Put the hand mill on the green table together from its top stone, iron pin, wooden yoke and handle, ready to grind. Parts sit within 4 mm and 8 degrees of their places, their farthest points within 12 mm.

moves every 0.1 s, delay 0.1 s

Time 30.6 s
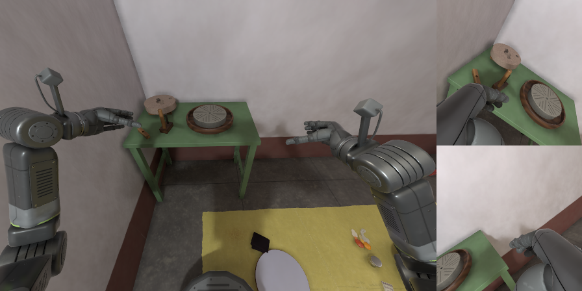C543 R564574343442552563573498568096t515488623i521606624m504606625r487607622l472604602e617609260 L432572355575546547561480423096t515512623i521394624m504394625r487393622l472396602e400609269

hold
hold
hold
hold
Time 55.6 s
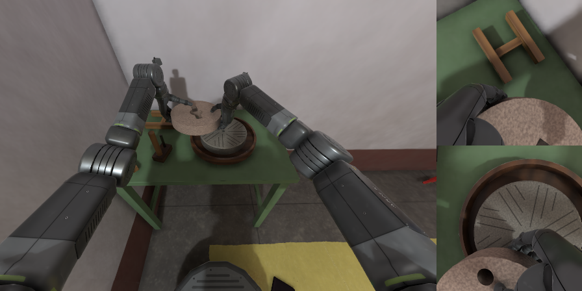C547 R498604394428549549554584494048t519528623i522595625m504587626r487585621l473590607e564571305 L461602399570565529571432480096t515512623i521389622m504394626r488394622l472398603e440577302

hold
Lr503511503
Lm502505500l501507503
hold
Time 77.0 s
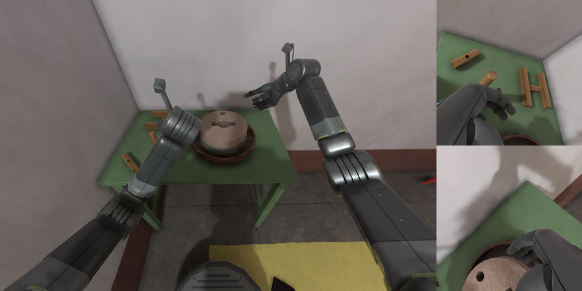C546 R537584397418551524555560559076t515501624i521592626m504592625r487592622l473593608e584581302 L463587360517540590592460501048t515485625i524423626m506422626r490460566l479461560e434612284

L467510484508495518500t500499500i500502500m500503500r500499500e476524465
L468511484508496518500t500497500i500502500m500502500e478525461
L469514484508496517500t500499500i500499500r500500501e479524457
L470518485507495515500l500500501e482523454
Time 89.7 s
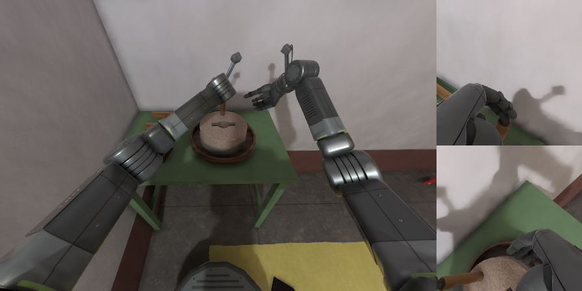C546 R536584398418551524555560559076t515501624i521592626m504592625r487592622l473593608e583581303 L512580409553560560572505431034t515477625i524429625m508427625r490459566l479461560e455573307

L499518498
L499519497m495501502
hold
hold
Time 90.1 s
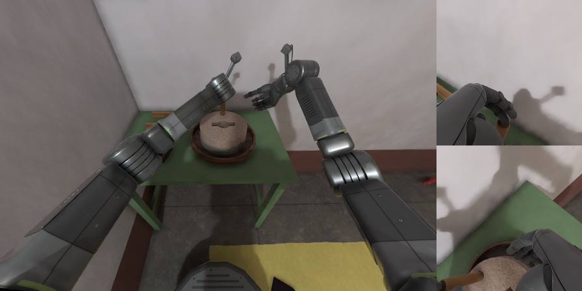C546 R536584398418551524555560559076t515501624i521592626m504592625r487592622l473593608e583581303 L512580408553560560573505431033t515477625i524429625m506429625r490459566l479461560e454574307

hold
L500512501
L500504501
L501492501m496501501
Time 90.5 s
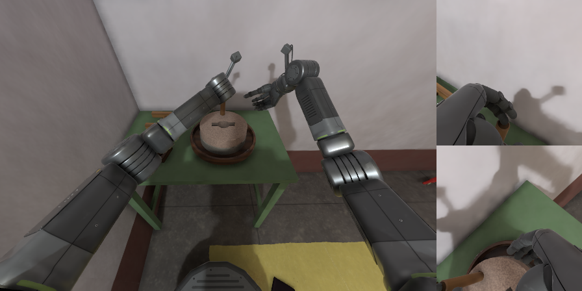C546 R536584398418552524555560559076t515501624i521592626m504592625r487592622l473593608e584581302 L511579408553561560573504431032t515477625i524429625m505430626r490459566l479461560e455573307

L501481499m497500501e494486504
L502472498m499499500
L502471498m502499499
L502479498m503499499
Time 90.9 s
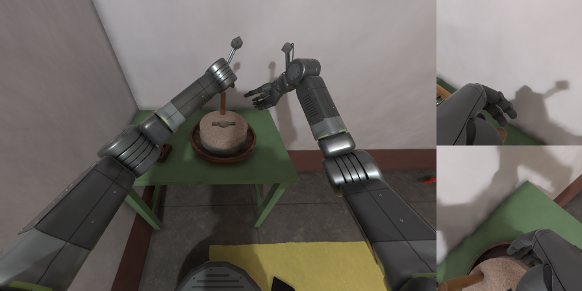C546 R537583397418552524555560559076t515501624i521592626m504592625r487592622l473593608e584581302 L512570407553562558573502432032t515477625i524429625m502430626r490459566l479461560e456566307

L501486499m503499499
L501494500m503500499
Lm502500500
Lm501500500
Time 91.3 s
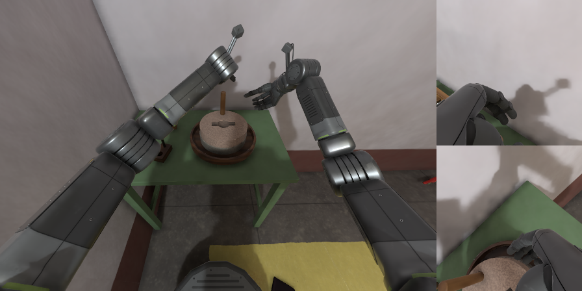C546 R537584397418552524555560559076t515501624i521592626m504592625r487592622l473593608e584581302 L512566407553562558573502432033t515477625i524429625m506429625r490459566l479461560e456564307

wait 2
R501502499 L501502500
R501503500e494494501 L501503500e493501499
Re494491499 Le493498497
Re493488498 Le494494495
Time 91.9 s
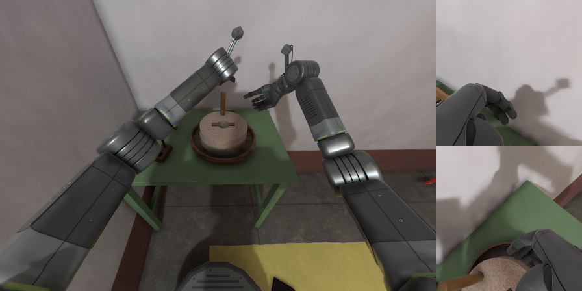C546 R536586398418551524555560559076t515501624i521592626m504592625r487592622l473593608e584581302 L512568408553562558573502432033t515477625i524429625m506429625r490459566l479461560e456565307

Re491487496 Le495493494
Re490484496 Le495491493
R501503499499500500500e490483495 Le496489493
Re490482495 Le496489492
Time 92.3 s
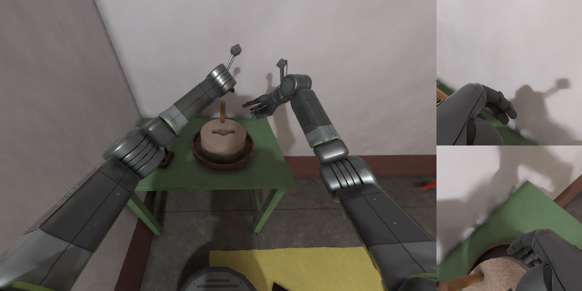C544 R537594403418551524555560558076t515501624i521592626m504592625r487592622l473593608e583584304 L512576412553562558573502432033t515477625i524429625m506429625r490459566l479461560e457568309

Re490482495 Le497488492
Re490482495 Le496487492
R501501498e490483496 Le497488493
Re490484497 Le497489494
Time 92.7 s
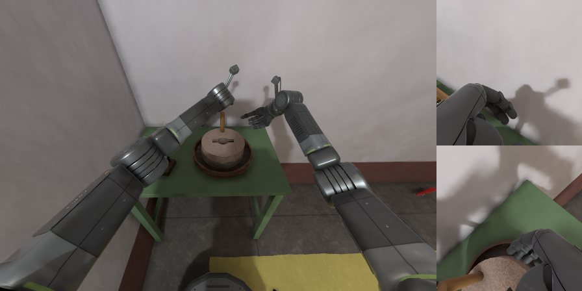C542 R536604407418552524555560558076t515501624i521592626m504592625r487592622l473593608e581586305 L512586417553562558573502432033t515477625i524429625m506429625r490459566l479461560e459572310

Re491486498 L501500499e496491495
Re492488499 Le495493497
R501500499
Re493494501 Le494499499
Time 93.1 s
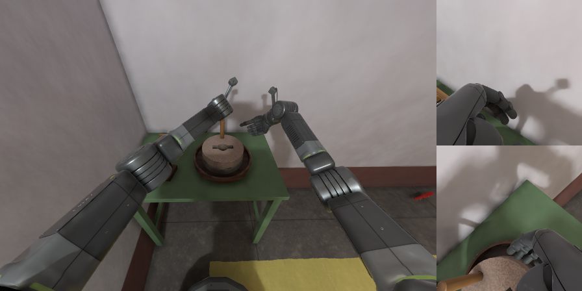C541 R537609409418552524555560558076t515501624i521592626m504592625r487592622l473593608e580588306 L512591419553562558573502432033t515477625i524429625m506429625r490459566l479461560e460574311

hold
hold
hold
hold
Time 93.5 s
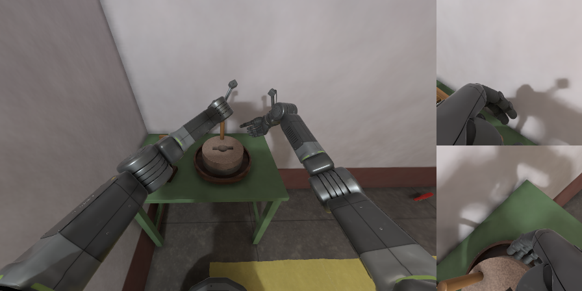C541 R537610409418552524555560558076t515501624i521592626m504592625r487592622l473593608e580588306 L512592419553562558573502432033t515477625i524429625m506429625r490459566l479461560e461574311

hold
Le494505500
Le498511498
Le501515496
Le503515496
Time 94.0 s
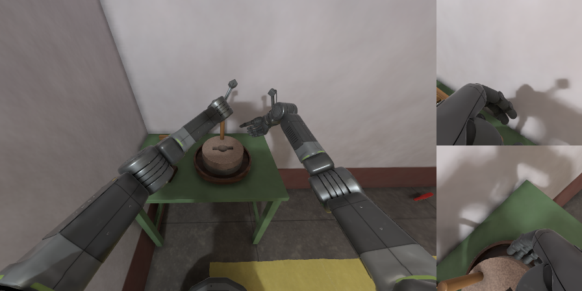C541 R537610409418552524555560558076t515501624i521592626m504592625r487592622l473593608e580588306 L512592419553562558573502432033t515477625i524429625m506429625r490459566l479461560e463577310

Le504514496
Le505514495
Le506514495
Le507512495
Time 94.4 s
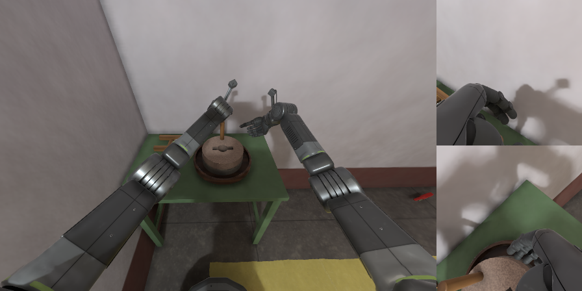C541 R537610409418552524555560558076t515501624i521592626m504592625r487592622l473593608e580588306 L512592419553562558573502432033t515477625i524429625m506429625r490459566l479461560e467581308

Le507511495
hold
hold
hold
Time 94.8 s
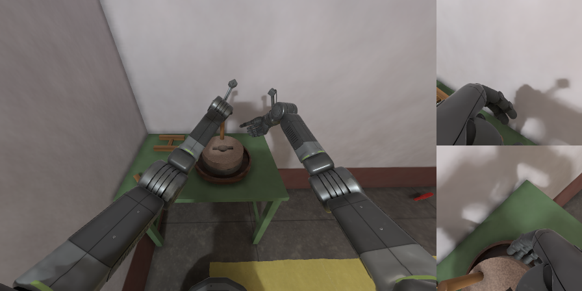C541 R537610409418552524555560558076t515501624i521592626m504592625r487592622l473593608e580588306 L511592419553562558573502432033t515477625i524429625m506429625r490459566l479461560e470583306

R502501499 L494503495499496500500t500502500i500498500m500499500
L485506490498492500500e481515500
R503501498 L476511484496489500500i500499500m500499500e471519500
R503501498 L469514481495486500500m500499500e465517500
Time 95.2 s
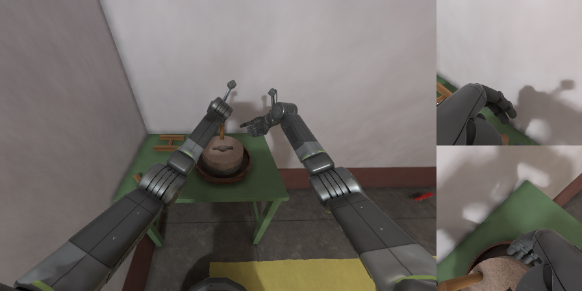C541 R537610409418552524555560558076t515501624i521592626m504592625r487592622l473593608e580588306 L507594417548563561578501437035t515478625i524428625m506428625r490459566l479461560e466587306

R504501498 L465515478495484500500e462514500
R504502498 L463517477494483500500e464513498
R504502498 L462517476494483500500e470515496
R504502498 L462517476493482500500
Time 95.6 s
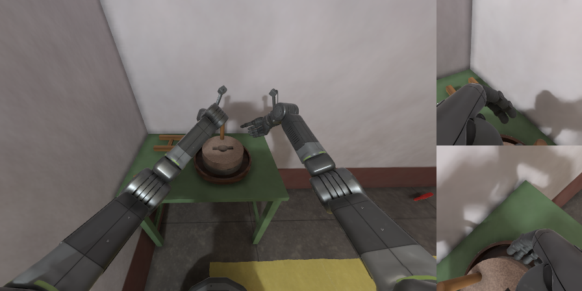C541 R538611409418552524555560558076t515501624i521592626m504592625r487592622l473593608e581589306 L492600408534567565590496457036t515479625i524428625m506428625r490459566l479461560e454593305

R505501497 L461517476493482500500
R505502497 L461517477494482499500
R505502497 L460517477494482500500
R505502498 L460517477494482500500
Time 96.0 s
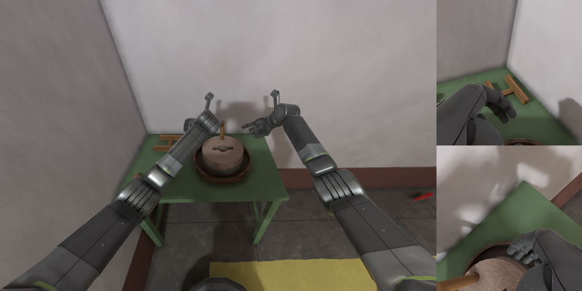C541 R539611408418552524555560558076t515501624i521592626m504592625r487592622l473593608e582589305 L475607398519573566598492481036t515479625i524428625m506428625r490459566l479461560e449599302

R505502498 L460517477493482500500e479511493
R505503497 L460516477493482500500e479509493
R505503497 L461516477494482500500e480509492
R505502498 L461516477494482500500
